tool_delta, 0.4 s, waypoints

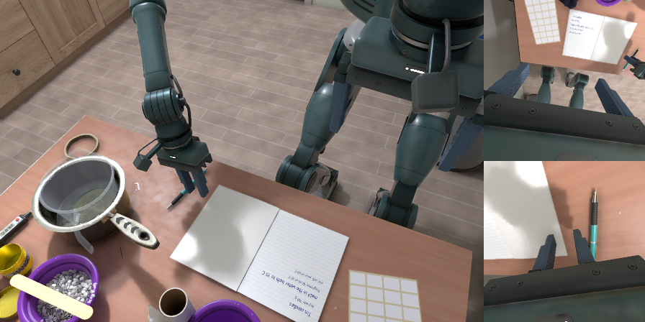R -141 636 440, 16 96 -25, -84 27 47, 30. L 145 296 264, 0 100 0, -86 0 52, 110. Camera 680, -5 78 63, 100 6 0

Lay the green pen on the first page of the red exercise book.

R487542502468487511500
